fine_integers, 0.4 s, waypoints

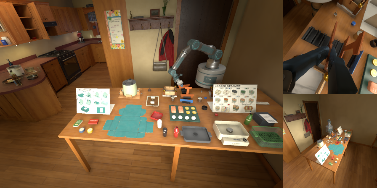R 394 -335 925, -25 51 -82, 90 44 0, 5. Base. Camera 1851 -239 1730, -76 -36 -55, -38 92 -7
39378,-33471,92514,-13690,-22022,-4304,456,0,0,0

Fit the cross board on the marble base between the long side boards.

40427,-38041,93307,-7461,-24335,-2277,38,5,17,0
